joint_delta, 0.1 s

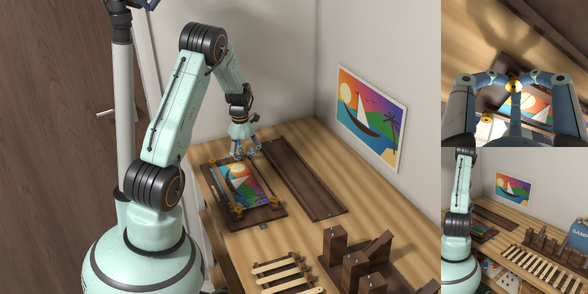R joints -47 30 106 -13 37 144, 302 356 812, 0 0 -100, 5 -100 0, 20, tips 0 -19 131, 16 7 132, -13 11 132. Torso joints 201. Base. Camera -62 -901 1691, 19 82 -54, 95 -28 -10

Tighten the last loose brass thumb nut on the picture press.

R498500501496497732501t500498500i501502500m498500500 B500500500
